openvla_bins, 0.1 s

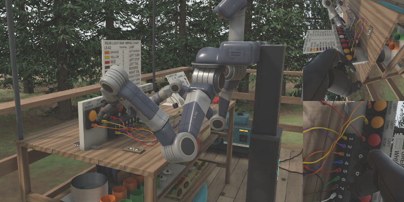R -15 56 1700, -23 54 81, -93 13 -35, 12, tips 15 28 125, 15 66 126, 7 43 75, -10 40 66, -21 39 60. L -178 58 1056, -63 62 47, -47 18 -87, 13, tips 15 -27 124, 15 -67 126, 6 -44 74, -10 -41 66, -21 -39 59. Base. Camera 556, 0 -98 -20

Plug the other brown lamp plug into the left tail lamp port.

142 125 143 125 138 131 31 128 128 128 128 128 128 128 128 128 128 128 128 128 128 128 128 128 128 128 128 128 34 128 128 128 128 128 128 128 128 128 128 128 128 128 128 128 128 128 128
